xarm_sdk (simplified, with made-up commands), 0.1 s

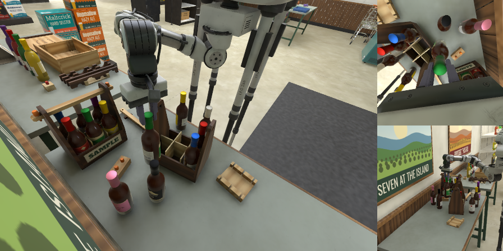R 715 58 322, 0 1 -100, 97 -25 0, 28. Base. Camera 967 356 667, -62 -38 -69, -59 80 9
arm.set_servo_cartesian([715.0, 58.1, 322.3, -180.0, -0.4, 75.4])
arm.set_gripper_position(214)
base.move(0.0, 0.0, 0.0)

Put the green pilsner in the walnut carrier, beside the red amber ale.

arm.set_servo_cartesian([657.1, 66.8, 359.0, -179.9, -0.1, 73.1])
arm.set_gripper_position(0)
base.move(-0.1, 0.0, 0.0)
